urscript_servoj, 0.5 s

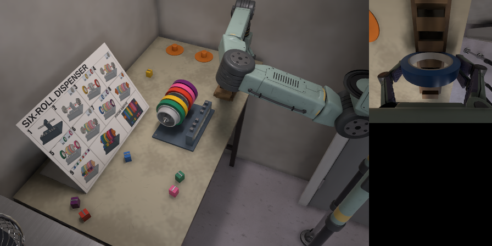R joints -32 103 89 97 78 89 7, 727 -158 68, 1 0 -100, -95 -31 -1, 103. Torso joints 614. Base. Camera 180 765 864, 45 -49 -74, -74 -67 -1
servoj([-0.5540, 1.7949, 1.5613, 1.6939, 1.3527, 1.5513, 0.1149])
rq_move(35)
set_torso([0.614])
set_base([0.000, 0.000, 0.0000])

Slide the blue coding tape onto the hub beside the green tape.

servoj([-0.7066, 1.8657, 1.4503, 1.7251, 1.2648, 1.6378, 0.2067])
rq_move(55)
